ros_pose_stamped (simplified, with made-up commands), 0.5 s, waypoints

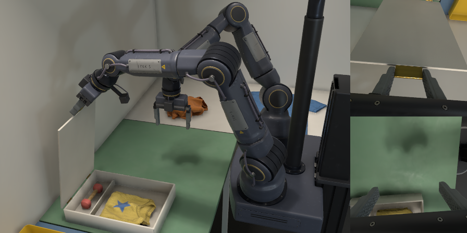R 422 -38 231, 0 0 -100, -100 -1 0, 110. L 647 218 412, 69 0 -72, 0 100 0, 50. Base. Camera 13 1131 984, 28 -82 -50, -95 -30 -3
right_pose: {position: {x: 0.4222, y: -0.0382, z: 0.2313}, orientation: {x: 0.709, y: -0.705, z: 0.001, w: 0.001}}
right_gripper: {position: 0.1100}
left_pose: {position: {x: 0.6466, y: 0.2184, z: 0.4123}, orientation: {x: -0.002, y: 0.928, z: 0.001, w: 0.371}}
left_gripper: {position: 0.0499}
base: {forward: 0.0000, left: 0.0000, turn_left: 0.000}

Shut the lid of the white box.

right_pose: {position: {x: 0.4224, y: -0.0380, z: 0.2316}, orientation: {x: 0.709, y: -0.705, z: -0.002, w: -0.002}}
left_pose: {position: {x: 0.5872, y: 0.2185, z: 0.3965}, orientation: {x: 0.000, y: 0.936, z: 0.000, w: 0.352}}
left_gripper: {position: 0.0457}
base: {forward: 0.0003, left: 0.0000, turn_left: 0.000}
